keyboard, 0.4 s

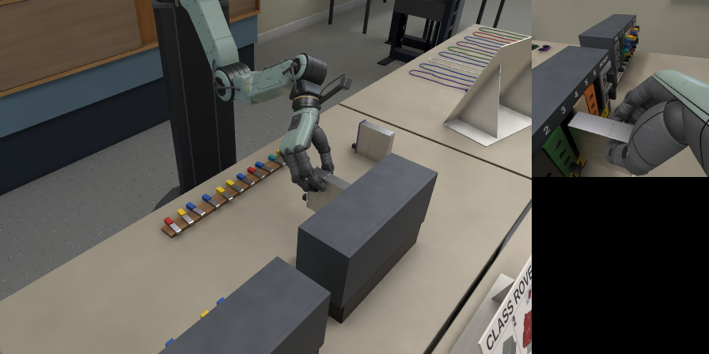R 125 595 773, 43 81 -39, -68 0 -73, 21, tips 20 34 149, 31 75 150, 8 74 150, -14 52 68. Base. Camera 754, 0 60 80, 100 0 0

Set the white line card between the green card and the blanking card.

> d12 r1 s12 x15
